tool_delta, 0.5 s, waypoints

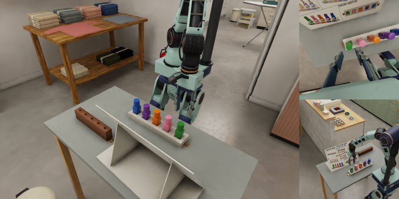R 155 509 650, 0 100 0, -77 0 64, 47. Base. Camera 701, 1 58 81, 100 -2 0

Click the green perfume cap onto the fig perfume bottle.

done
